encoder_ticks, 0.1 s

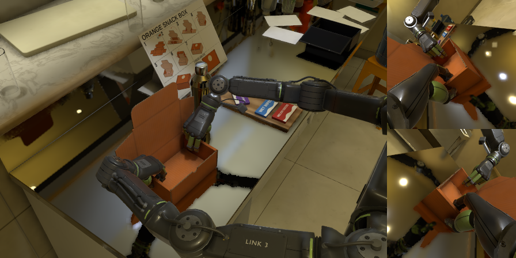R joints 68 20 -63 48 100 -70 -80, 612 -90 43, 15 7 -99, -7 100 6, 3, tips 17 37 124, 23 56 124, 5 54 123, -10 44 55, -22 42 52. L joints 75 19 -75 34 119 -74 -94, 623 124 53, 12 -15 -98, 11 98 -14, 12, tips 16 -41 122, 24 -68 125, 6 -68 124, -11 -43 56, -22 -42 51. Torso joints 388. Base. Camera 115 620 911, 43 -60 -67, -82 -58 -1
2825,2273,1329,2599,3181,1252,1139,3,17,37,124,23,56,124,5,54,123,-10,44,55,-22,42,52,2900,2265,1198,2435,3400,1206,978,12,16,-41,122,24,-68,125,6,-68,124,-11,-43,56,-22,-42,51,388,0,0,2048

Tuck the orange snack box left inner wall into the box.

2802,2299,1330,2641,3181,1261,1166,0,19,69,108,21,43,118,5,44,118,-11,43,56,-21,42,52,2872,2324,1208,2565,3371,1251,1053,0,20,-62,112,21,-48,119,6,-54,118,-11,-43,56,-21,-42,51,388,0,0,2048
